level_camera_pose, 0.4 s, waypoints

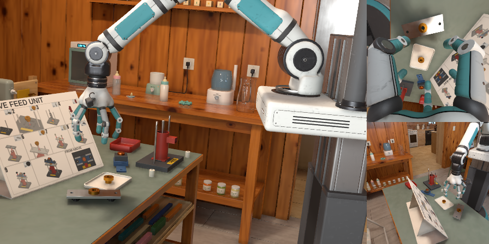R -246 373 1405, -1 100 0, -56 0 83, 112, tips 0 -68 147, 59 -19 147, 37 51 147, -36 50 146, -59 -19 147. Camera 565, 2 22 98, 100 -8 0
R439593601499600500444500583112t500500500i500500500m500500500r500500500l500500500

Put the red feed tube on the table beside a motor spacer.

R436581623500600500424500565081t500514500i482506500m489485500r511484500l517506500
